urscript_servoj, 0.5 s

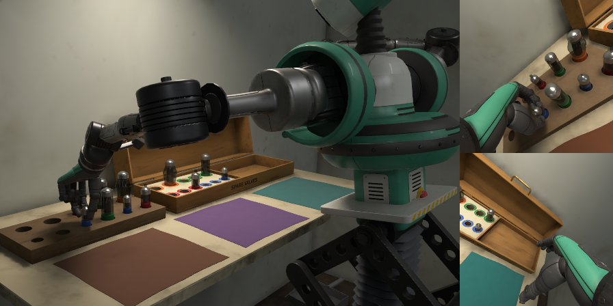R joints 12 111 6 127 87 -57 45, 459 -305 1039, 0 0 -100, 100 0 0, 96, tips 15 -12 123, 21 106 124, 4 106 125, -13 107 122, -28 104 102. L joints 75 85 -82 103 64 -42 32, 520 425 844, 0 1 -100, -100 -5 0, 17, tips 16 -30 124, 24 -62 125, 6 -63 125, -10 -40 65, -21 -39 60. Torso joints 225. Base. Camera -399 932 1209, 66 -72 -21, -73 -68 2
servoj([0.2125, 1.9337, 0.1082, 2.2158, 1.5229, -0.9923, 0.7871]) # right
rq_move(0) # right
set_thumb([0.015, -0.012, 0.123]) # right
set_index([0.021, 0.106, 0.124]) # right
set_middle([0.004, 0.106, 0.125]) # right
set_ring([-0.013, 0.107, 0.122]) # right
set_little([-0.028, 0.104, 0.102]) # right
servoj([1.3074, 1.4783, -1.4270, 1.8011, 1.1227, -0.7417, 0.5655]) # left
rq_move(209) # left
set_thumb([0.016, -0.030, 0.124]) # left
set_index([0.024, -0.062, 0.125]) # left
set_middle([0.006, -0.063, 0.125]) # left
set_ring([-0.010, -0.040, 0.065]) # left
set_little([-0.021, -0.039, 0.060]) # left
set_torso([0.225])
set_base([0.000, 0.000, 0.0000])

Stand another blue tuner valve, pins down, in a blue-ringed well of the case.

rq_move(255) # left
set_thumb([0.016, -0.038, 0.123]) # left
set_index([0.023, -0.056, 0.125]) # left
set_middle([0.006, -0.059, 0.124]) # left
set_ring([-0.010, -0.040, 0.066]) # left
set_little([-0.021, -0.040, 0.059]) # left
set_base([0.000, 0.000, -0.0001])
